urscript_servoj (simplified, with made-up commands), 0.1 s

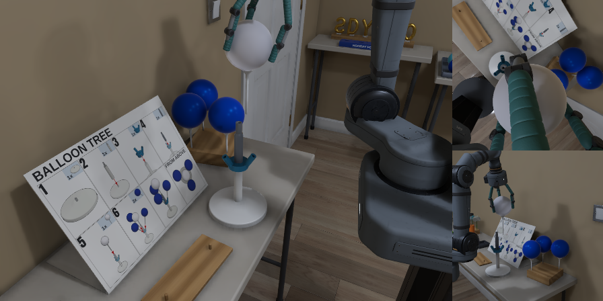R joints 51 -60 -6 76 -34 114 -115, 450 -57 1204, 28 11 -96, 96 -7 27, 107. Torso joints 706. Base. Camera 247 729 1440, 26 -81 -53, -95 -30 -1
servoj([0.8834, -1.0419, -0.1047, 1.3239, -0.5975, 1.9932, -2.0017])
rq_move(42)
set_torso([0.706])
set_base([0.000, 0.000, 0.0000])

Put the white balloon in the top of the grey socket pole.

servoj([0.7540, -1.0407, -0.0649, 1.1401, -0.7444, 2.2074, -2.0399])
rq_move(47)
